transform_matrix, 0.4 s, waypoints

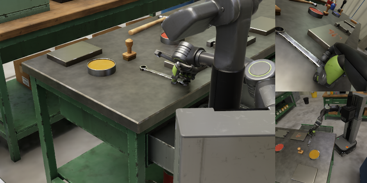R 685 22 820, 18 24 -96, 87 -50 4, 12, tips 19 29 97, 21 65 97, 7 50 65, -12 46 59, -25 44 54. Camera -653 188 1505, 88 -1 -48, -2 -100 -1
matrix: 0.468 0.866 0.178 0.685 0.834 -0.499 0.237 0.022 0.294 0.037 -0.955 0.820; gripper: 0.012; thumb: 0.019 0.029 0.097; index: 0.021 0.065 0.097; middle: 0.007 0.050 0.065; ring: -0.012 0.046 0.059; little: -0.025 0.044 0.054

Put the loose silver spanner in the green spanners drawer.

matrix: 0.467 0.867 0.174 0.647 0.834 -0.498 0.238 -0.020 0.293 0.034 -0.955 0.821; gripper: 0.000; thumb: 0.019 0.032 0.095; index: 0.022 0.058 0.094; middle: 0.007 0.049 0.062; ring: -0.012 0.046 0.057; little: -0.025 0.044 0.052
